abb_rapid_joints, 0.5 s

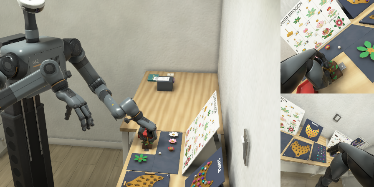R joints 31 67 -17 131 54 -90 52, 540 -239 356, 0 0 -100, 100 0 0, 96, tips 17 -13 122, 29 106 123, 6 107 125, -18 107 121. L joints 7 31 -32 99 -3 -71 65, 550 252 26, -1 0 -100, -91 -42 1, 0, tips 17 -33 108, 25 -55 110, 6 -44 70, -13 -41 62. Torso joints 738. Base. Camera 1413 -1120 967, -51 77 -38, 84 55 -2
T_ROB_R: MoveAbsJ [30.5,66.7,-17.3,131.1,53.8,-90.0,52.2], vmax, fine, tool0;
T_ROB_R: g_MoveTo 96.0;
T_ROB_R: Set_thumb [16.8,-12.7,121.9];
T_ROB_R: Set_index [29.1,106.0,123.5];
T_ROB_R: Set_middle [5.6,107.0,124.6];
T_ROB_R: Set_ring [-18.0,106.8,121.1];
T_ROB_L: MoveAbsJ [6.8,31.0,-31.8,99.0,-3.1,-70.6,65.1], vmax, fine, tool0;
T_ROB_L: g_MoveTo 0.0;
T_ROB_L: Set_thumb [17.3,-33.3,108.2];
T_ROB_L: Set_index [24.6,-54.9,109.6];
T_ROB_L: Set_middle [5.6,-43.6,69.5];
T_ROB_L: Set_ring [-13.2,-40.6,62.1];
Set_torso [738.2];
Set_base [0.0,0.0,0.0];

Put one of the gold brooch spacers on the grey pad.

T_ROB_R: MoveAbsJ [30.6,66.7,-17.4,130.9,53.8,-89.9,52.1], vmax, fine, tool0;
T_ROB_L: MoveAbsJ [8.3,31.5,-30.1,103.3,-0.7,-75.5,62.4], vmax, fine, tool0;
T_ROB_L: g_MoveTo 0.4;
T_ROB_L: Set_thumb [18.1,-36.8,106.9];
T_ROB_L: Set_index [24.6,-51.4,107.8];
T_ROB_L: Set_middle [5.6,-43.6,69.6];
T_ROB_L: Set_ring [-13.2,-40.6,62.8];
Set_base [0.0,0.1,0.0];
